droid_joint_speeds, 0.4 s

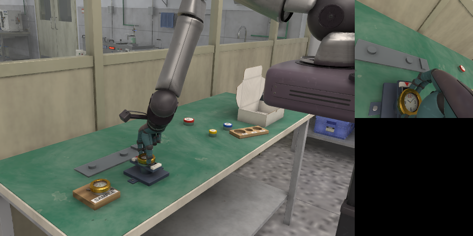R joints -4 76 23 98 59 -50 -27, 524 117 868, 0 1 -100, 86 -51 0, 49, tips 16 13 125, 25 76 126, 6 77 126, -10 42 56, -22 42 51. Torso joints 899. Base. Camera -116 792 1303, 58 -75 -31, -78 -62 4

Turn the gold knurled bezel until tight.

[-0.02, 0.29, 0.35, -0.85, 1.39, -0.81, 0.43, 0.65, -0.005, 0.001, 0.001, 0.000, 0.003, -0.001, 0.000, 0.003, 0.000, -0.002, 0.002, -0.002, 0.000, 0.000, 0.000, -0.004, 0.000, 0.000, 0.000]
